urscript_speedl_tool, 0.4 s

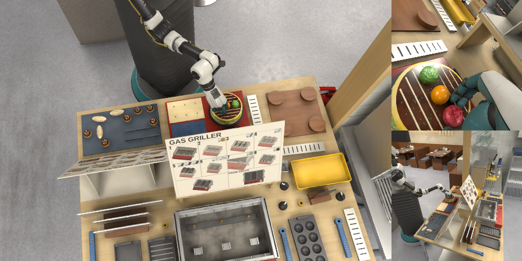R 74 1456 700, 0 100 0, 63 0 -77, 38, tips 15 19 124, 24 72 125, 6 72 125, -10 42 59, -22 40 53. Base. Camera 1538, -2 93 37, 100 2 0

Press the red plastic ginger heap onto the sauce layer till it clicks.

speedl(in_tool([0.002, 0.000, -0.029, 0.00, 0.00, 0.00]), a=5)
rq_move(153)
set_thumb([-0.001, 0.011, 0.000])
set_index([0.000, 0.001, 0.003])
set_middle([0.000, -0.005, 0.000])
set_ring([0.000, -0.005, 0.018])
set_little([0.001, -0.003, 0.014])
set_base([0.000, 0.000, 0.000])
